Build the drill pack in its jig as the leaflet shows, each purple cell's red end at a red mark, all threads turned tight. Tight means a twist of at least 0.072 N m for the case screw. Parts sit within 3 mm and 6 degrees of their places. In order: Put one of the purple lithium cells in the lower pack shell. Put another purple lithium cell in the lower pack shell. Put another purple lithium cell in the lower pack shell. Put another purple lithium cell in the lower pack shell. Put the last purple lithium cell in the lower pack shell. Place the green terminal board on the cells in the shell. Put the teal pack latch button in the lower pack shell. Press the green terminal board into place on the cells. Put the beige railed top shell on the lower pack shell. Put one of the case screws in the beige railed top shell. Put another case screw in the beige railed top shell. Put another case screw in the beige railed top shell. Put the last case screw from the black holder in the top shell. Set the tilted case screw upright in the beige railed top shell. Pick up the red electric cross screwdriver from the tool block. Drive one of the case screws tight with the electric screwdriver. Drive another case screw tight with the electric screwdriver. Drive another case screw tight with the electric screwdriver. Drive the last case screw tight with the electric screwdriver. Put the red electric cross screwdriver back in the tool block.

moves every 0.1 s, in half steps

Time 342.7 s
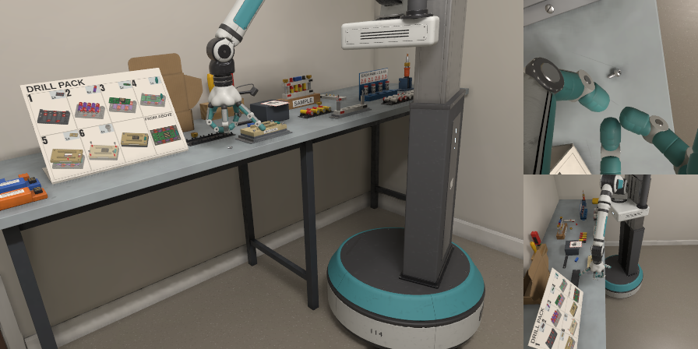C518 R471569572498600505440503420016t500484632i613463629m509512632r490513633l387463629e541435592

R502514502494516499500
R502514502494514499500
R502514502496512499500
R502514500496512499500
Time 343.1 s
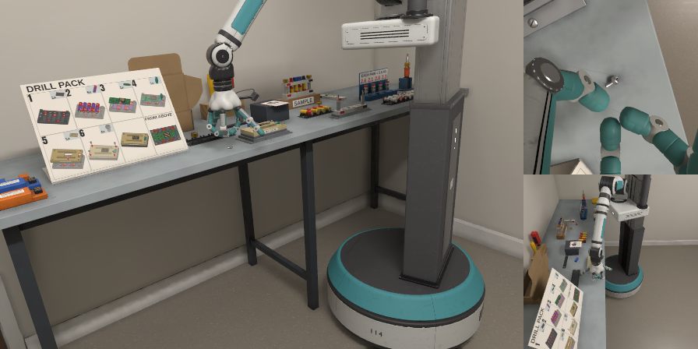C518 R471573572500600501431501427016t500484632i613463629m509512632r490513633l387463629e539438593

R504508499
hold
hold
R502516502500516502500
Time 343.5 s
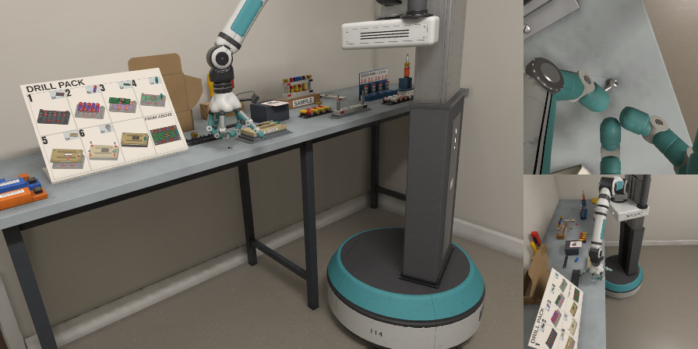C518 R471575572500600500429500429016t500484632i613463629m509512632r490513633l387463629e539438593

R501534504500530502500
R501534504500526500500
R501522504498518500500
R502512502
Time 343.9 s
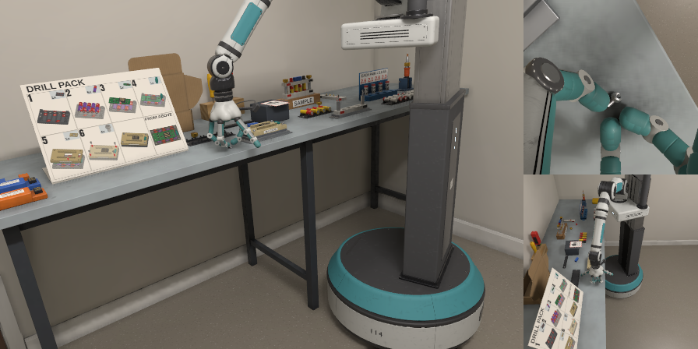C518 R470582572500600500417500444016t500484632i613463629m509512632r490513633l387463629e537444593

R504508501
R502506500
R502504500
R502502502
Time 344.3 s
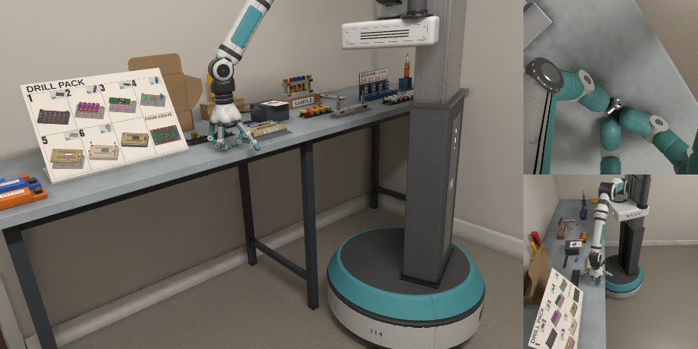C518 R470584572500600500417500444016t500484632i613463629m509512632r490513633l387463629e537445593

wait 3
R502498500
R502500500
hold
hold
Rt500501500m499499500r501499500
Rt500505500m497497500r503496500
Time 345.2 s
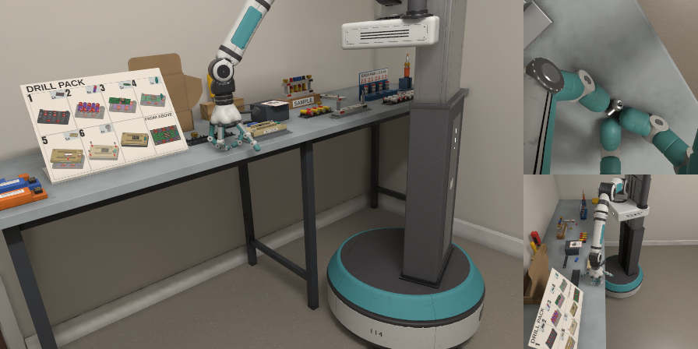C518 R470584572500600500417500444014t500485632i613463629m509512632r491512632l387463629e536446593

hold
Rt500504500m497496500r503496500
Rt500504500m497496500r503496500
Rt500504500m497496500
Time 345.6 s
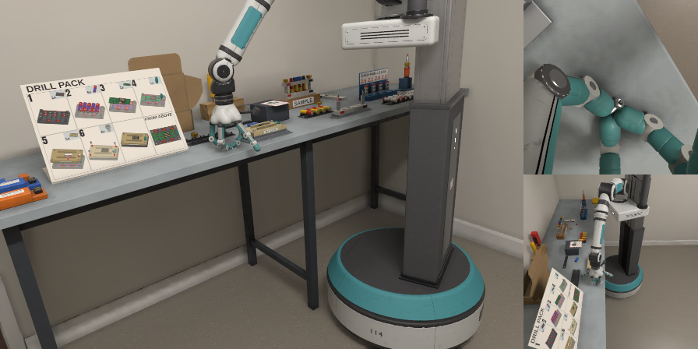C518 R470584572500600500417500444004t500490632i613463629m507508633r493507633l387463629e536446593

Rt500504500m497496500r504497500
Rt500504501m496496502r505496502
Rt500500499i499500501m498500499r502500499l501500501
Rt500502497i497501503m497499497r503499497l503501503
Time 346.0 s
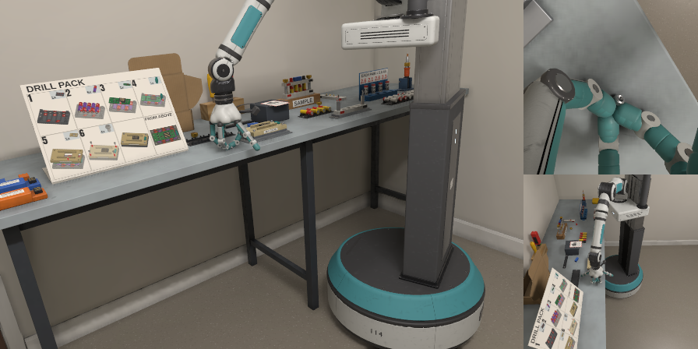C518 R470583572500600499417499444001t500492633i613463629m506506634r494505634l387463629e537445593

Rt500503496i494502505m497498496l506502505
Ri494502505m496497497r504498497l507502506
Ri494502505l506502505
Ri494502505l506502505
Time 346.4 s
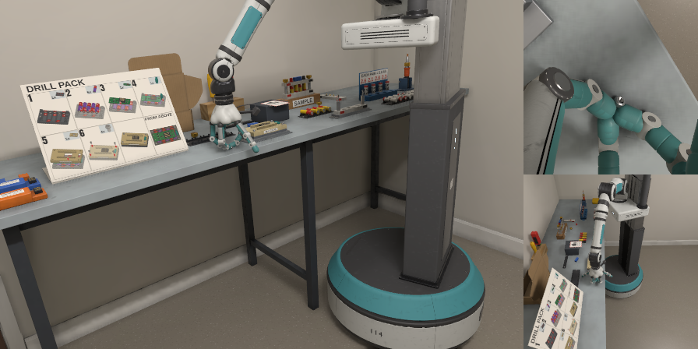C518 R470584572500600500417500444000t500493632i606465635m506506633r494505633l392465633e537446593

Rt500503498i494502505l506502505
Ri494502504l506502505
R504496499i495502504l506502505
R504492499
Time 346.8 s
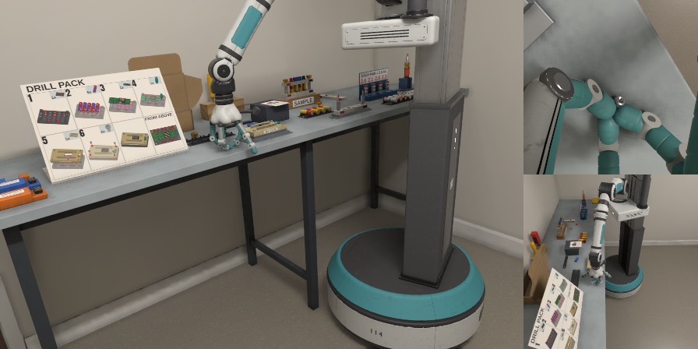C518 R471583572500600500417500444000t500493632i600467639m506506633r494505633l394466635e537445593

R502488500i496501502
R502486500i500500499l503501502
hold
Ri498501501
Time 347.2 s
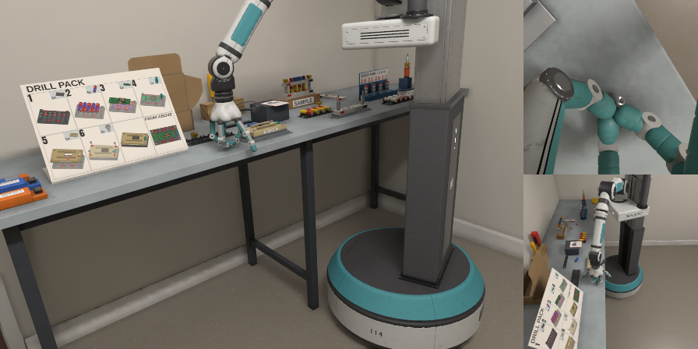C518 R471582572500600500417500444000t500493632i599468640m506506633r494505633l400468640e537444593

Ri495502503m496497497
hold
R502494502
R502480502
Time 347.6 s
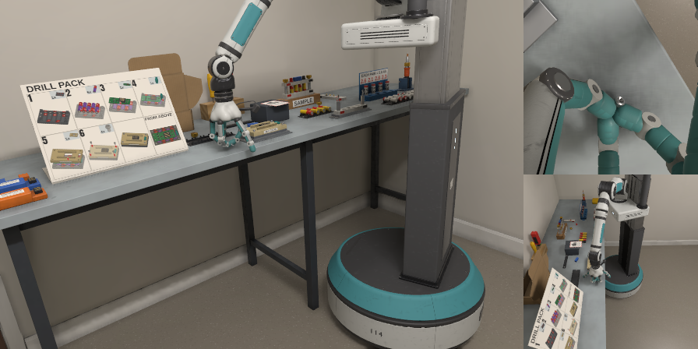C518 R470581572500600500417500444000t500493632i594470643m506506633r494505633l401468641e537444593

R502464500
R504454499
R504454501
R512458510
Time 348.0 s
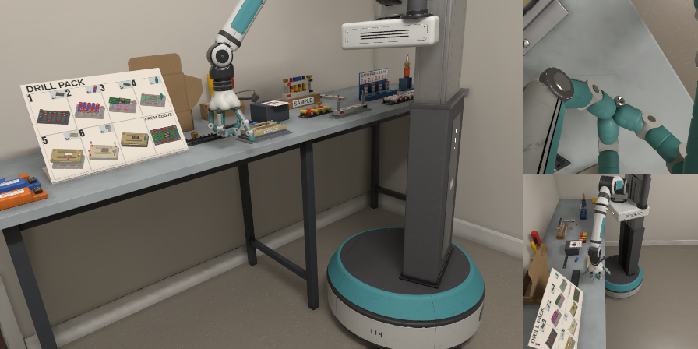C518 R471572573500600500417500444000t500493632i594470643m506506633r494505633l402468641e539437594

R523464519500502500500
R532472523500510500500
R535482527502520500500
R530492525502534500500
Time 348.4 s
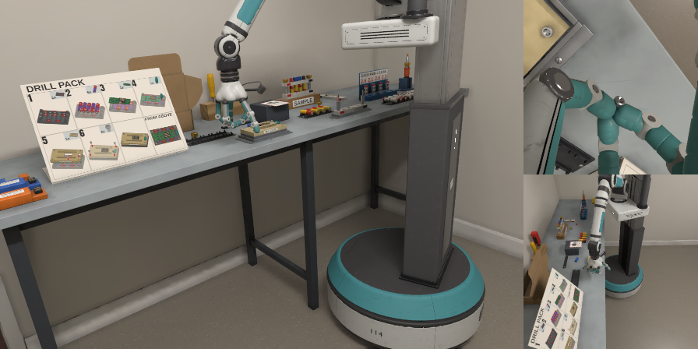C518 R477567578499600500411500454000t500493632i594470643m506506633r494505633l402468641e542428597

R526496520500546500500
R523498519500550500500
R523498519500550500500
R525498518500550500500
